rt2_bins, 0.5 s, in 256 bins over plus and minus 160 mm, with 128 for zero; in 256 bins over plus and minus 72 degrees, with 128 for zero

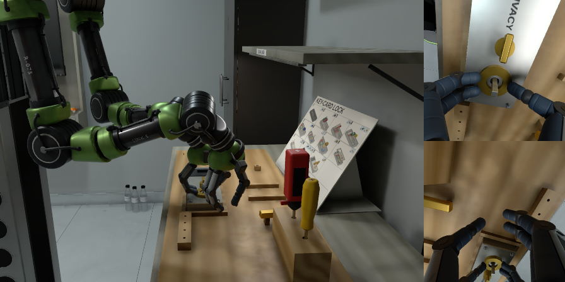R 516 -273 93, 0 0 -100, -91 -42 0, 28, tips 0 -23 145, 12 22 147, -12 22 146. L 467 -127 55, 0 1 -100, 99 14 0, 37, tips 0 27 129, 12 -27 131, -12 -27 131. Base. Camera 439 -1056 465, 5 96 -27, 100 -5 0

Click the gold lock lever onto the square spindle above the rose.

0 128 128 128 128 128 128 198 128 128 128 128 128 128 128 128 128 128 128 146 128 128 128 164 128 131 129 128 126 128 128 126 128 128 128 128
